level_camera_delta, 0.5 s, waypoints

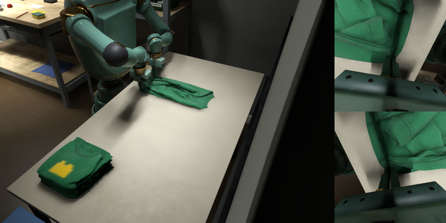R -133 747 1117, 4 100 8, 89 0 -46, 5. L -69 746 1247, -3 100 -8, -89 1 45, 2. Base. Camera 763, 1 63 77, 100 -1 0

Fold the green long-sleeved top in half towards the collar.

R503503498500500500502 L503502499500500500499 B500500500
